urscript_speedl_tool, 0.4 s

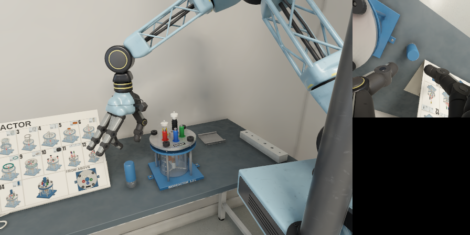R -182 345 677, -2 100 -4, -67 -5 -74, 49, tips 0 -37 176, 30 125 157, 0 35 178, -30 123 159. Base. Camera 535, -1 37 93, 100 4 0

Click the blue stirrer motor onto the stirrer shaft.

speedl(in_tool([-0.005, 0.013, 0.082, -0.01, 0.00, -0.07]), a=5)
rq_move(173)
set_thumb([0.000, 0.000, 0.000])
set_index([0.000, 0.000, 0.000])
set_middle([0.000, 0.000, 0.000])
set_ring([0.000, 0.000, 0.000])
set_base([0.000, 0.000, 0.000])
